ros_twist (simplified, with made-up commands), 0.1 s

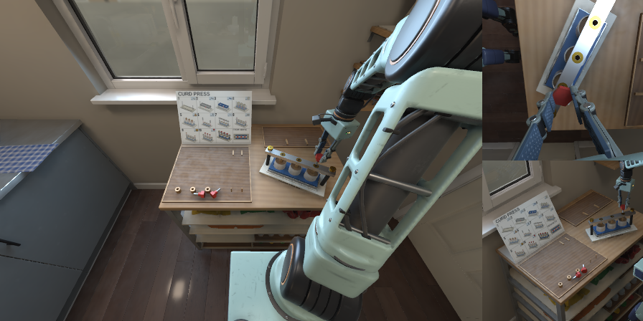R 448 -190 1081, 0 1 -100, 97 25 0, 30. Base. Camera -2 135 1562, 65 0 -76, 1 -100 0

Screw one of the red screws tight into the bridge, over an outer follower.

twist: {linear: {x: 0.001, y: -0.005, z: -0.024}, angular: {x: 0.00, y: 0.00, z: 0.00}}
gripper: {position: 0.022}
cmd_vel: {linear: {x: 0.000, y: 0.000}, angular: {z: 0.00}}
